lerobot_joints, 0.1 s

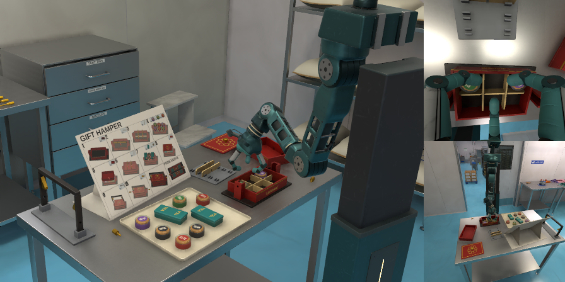R joints 7 9 106 36 -100 100, 469 7 76, 18 -10 -98, -17 -98 7, 49, tips 0 -33 138, 29 17 138, -29 17 137. Torso joints 786. Base. Camera -916 1077 936, 77 -50 -40, -53 -84 4
{"j1.pos": 6.8, "j2.pos": 8.5, "j3.pos": 106.3, "j4.pos": 36.3, "j5.pos": -99.6, "j6.pos": 100.0, "grip.pos": 33, "thumb_x.pos": 0.0, "thumb_y.pos": -32.8, "thumb_z.pos": 138.1, "index_x.pos": 28.7, "index_y.pos": 16.5, "index_z.pos": 137.7, "middle_x.pos": -28.6, "middle_y.pos": 16.5, "middle_z.pos": 137.5, "t1.pos": 786.2, "forward.pos": 0.0, "left.pos": 0.0, "turn_left.pos": 0.0}

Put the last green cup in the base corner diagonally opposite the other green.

{"j1.pos": -2.3, "j2.pos": 9.3, "j3.pos": 107.4, "j4.pos": 35.2, "j5.pos": -97.6, "j6.pos": 108.2, "grip.pos": 33, "thumb_x.pos": 0.0, "thumb_y.pos": -32.7, "thumb_z.pos": 138.2, "index_x.pos": 28.5, "index_y.pos": 16.5, "index_z.pos": 137.8, "middle_x.pos": -28.5, "middle_y.pos": 16.5, "middle_z.pos": 137.6, "t1.pos": 786.2, "forward.pos": 0.0, "left.pos": 0.0, "turn_left.pos": 0.0}
